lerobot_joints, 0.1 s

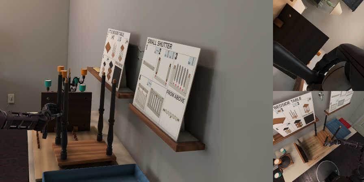R joints 27 73 -50 108 -2 38 -21, 464 -170 224, 86 50 -6, -50 86 6, 20, tips 12 22 104, 18 52 105, 3 56 105, -11 53 103, -23 52 91. Torso joints 685. Base. Camera 297 -1640 707, 35 91 -23, 94 -34 9
{"j1.pos": 26.7, "j2.pos": 72.8, "j3.pos": -50.3, "j4.pos": 108.0, "j5.pos": -2.3, "j6.pos": 37.7, "j7.pos": -20.6, "grip.pos": 25, "thumb_x.pos": 12.0, "thumb_y.pos": 21.6, "thumb_z.pos": 104.3, "index_x.pos": 17.6, "index_y.pos": 51.8, "index_z.pos": 105.1, "middle_x.pos": 3.5, "middle_y.pos": 56.4, "middle_z.pos": 105.0, "ring_x.pos": -10.8, "ring_y.pos": 53.0, "ring_z.pos": 102.5, "little_x.pos": -23.1, "little_y.pos": 51.7, "little_z.pos": 91.2, "t1.pos": 685.4, "forward.pos": 0.0, "left.pos": 0.0, "turn_left.pos": 0.0}

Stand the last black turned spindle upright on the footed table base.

{"j1.pos": 26.8, "j2.pos": 72.7, "j3.pos": -50.4, "j4.pos": 107.9, "j5.pos": -2.4, "j6.pos": 37.7, "j7.pos": -20.5, "grip.pos": 27, "thumb_x.pos": 12.2, "thumb_y.pos": 19.4, "thumb_z.pos": 104.4, "index_x.pos": 17.6, "index_y.pos": 54.0, "index_z.pos": 105.2, "middle_x.pos": 3.4, "middle_y.pos": 58.6, "middle_z.pos": 105.0, "ring_x.pos": -10.6, "ring_y.pos": 55.1, "ring_z.pos": 102.4, "little_x.pos": -23.1, "little_y.pos": 53.7, "little_z.pos": 91.2, "t1.pos": 685.5, "forward.pos": 0.0, "left.pos": 0.0, "turn_left.pos": 0.0}
